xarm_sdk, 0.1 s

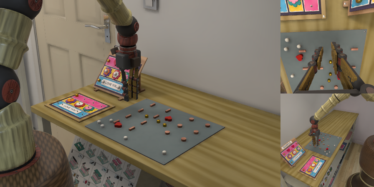R 513 470 77, 0 1 -100, 89 45 0, 24. Base. Camera 83 -966 716, 29 87 -39, 95 -32 -3
arm.set_servo_cartesian([512.5, 470.4, 76.8, 179.9, -0.6, 116.7])
arm.set_gripper_position(152)
base.move(0.0, 0.0, 0.0)

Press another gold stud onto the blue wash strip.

arm.set_servo_cartesian([539.5, 432.5, 68.9, 179.8, -0.2, 116.7])
base.move(-0.1, -0.1, 0.0)
